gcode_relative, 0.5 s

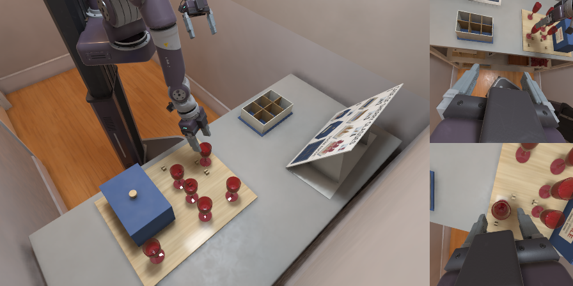R 262 -427 139, 26 -16 -95, -53 -85 0, 68. L 317 8 301, 22 -65 -73, -90 -43 11, 94. Base. Camera 226 -984 845, 9 61 -79, 99 -13 1

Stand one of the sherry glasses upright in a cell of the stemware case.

T1 G91 G1 X4.3 Y-1.2 Z-13.7 A-0.1 B-0.4 C0.0 S67.9
